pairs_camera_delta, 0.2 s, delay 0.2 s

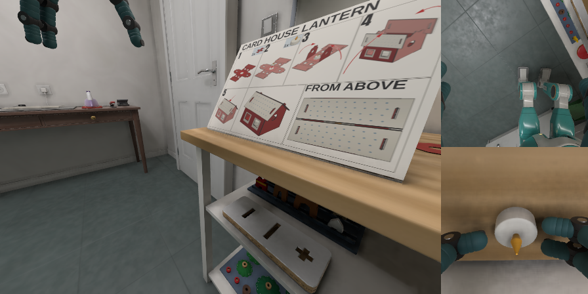R 477 -74 499, 18 86 48, -68 -24 69, 48, tips 0 -33 130, 12 32 130, -12 32 130. L -211 -177 234, 0 95 32, 100 -1 2, 126, tips 0 75 145, 12 -74 147, -12 -74 147. Base. Head -1 19. Camera 102, 0 -95 -32

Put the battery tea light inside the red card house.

R: position x=+0 y=+6 z=+2 grip=+1 thumb thumb_x=+0 thumb_y=+0 thumb_z=+0 index index_x=+0 index_y=+1 index_z=+0 middle middle_x=+0 middle_y=+1 middle_z=+0 | base forward=+0 left=+0 turn_left=+0.0
